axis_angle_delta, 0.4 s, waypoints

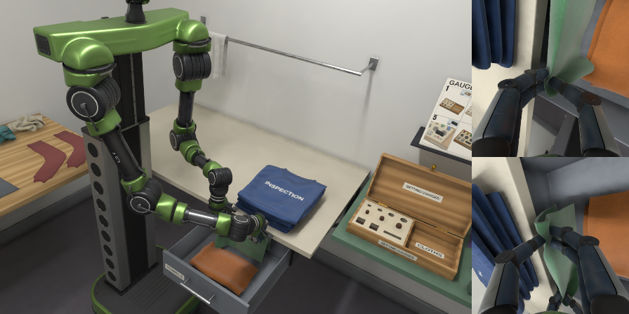R 513 164 810, 1 50 -87, -11 -86 -49, 3, tips 0 -14 145, 12 6 146, -12 6 145. L 332 164 810, -1 49 -87, 10 -87 -49, 0, tips 0 6 142, 12 -11 146, -12 -11 147. Base. Camera 968 -819 1854, -45 72 -53, 82 57 8

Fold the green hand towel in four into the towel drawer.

right position: 0.0 -1.7 -1.1; rotation: 0.86 0.09 -0.50 0.1; gripper: 0.0; thumb: 0.0 1.6 -0.7; index: 0.0 -1.3 -0.6; middle: 0.0 -1.2 -0.5
left position: 0.0 -1.7 -1.1; gripper: 0.0; thumb: 0.0 -1.2 -0.6; index: 0.0 1.4 -0.6; middle: 0.0 1.5 -0.7
